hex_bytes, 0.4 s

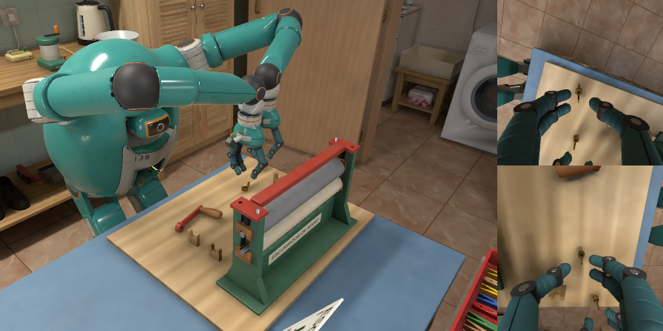R 13 594 929, -1 100 1, -80 -1 61, 26, tips 0 -22 145, 12 21 147, -12 21 147. L 60 600 1044, 0 100 0, 92 0 -38, 26, tips 0 22 145, 12 -21 147, -12 -21 147. Base. Camera 671, 1 53 85, 100 -3 0

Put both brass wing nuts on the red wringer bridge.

80F7F98BB800800800CA68008008008008008008008008007F77F78BC800800800CB8800800800800800800800800800800800800
